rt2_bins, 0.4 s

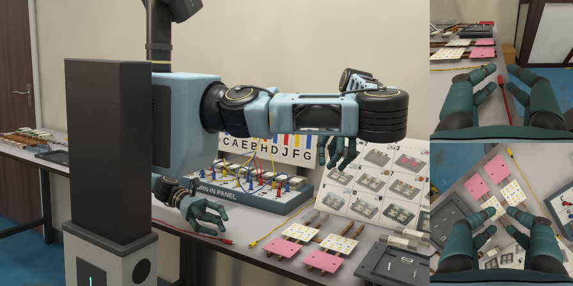R 357 -348 234, -17 12 -98, 58 82 0, 16, tips 19 -16 131, 19 16 131, -19 17 131, -19 -16 131. L 181 -108 47, -9 -97 -23, -100 10 0, 16, tips 19 16 131, 19 -16 131, -19 -17 131, -19 16 131. Base. Camera -656 -678 504, 80 56 -22, 58 -81 3

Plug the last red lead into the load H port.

0 128 128 128 128 128 128 218 128 128 128 128 128 128 128 128 128 128 128 128 127 121 113 128 128 128 219 128 128 128 128 128 128 128 128 128 128 128 128 128 128 128
